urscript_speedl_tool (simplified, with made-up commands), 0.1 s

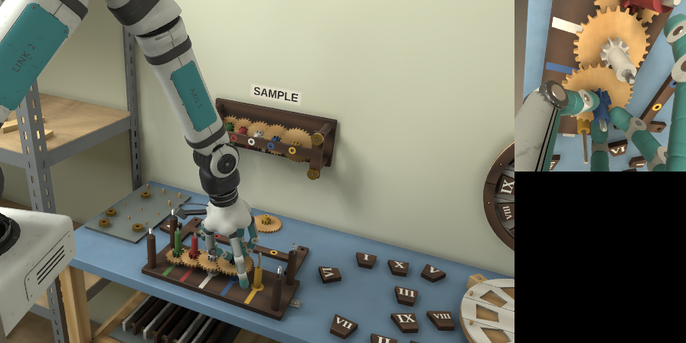R -14 598 844, 17 97 15, 83 -23 51, 17, tips 0 -15 144, 90 -29 144, 11 14 146, -11 14 146, -90 -29 145. Base. Camera 688, 3 43 90, 100 -6 0

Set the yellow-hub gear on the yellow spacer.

speedl(in_tool([0.001, 0.003, -0.012, 0.00, 0.00, 0.00]), a=5)
rq_move(216)
set_thumb([0.000, -0.001, 0.010])
set_index([0.056, -0.018, -0.033])
set_middle([0.000, 0.000, 0.000])
set_ring([0.000, 0.000, 0.000])
set_little([-0.055, -0.020, -0.033])
set_base([0.000, 0.000, 0.00])
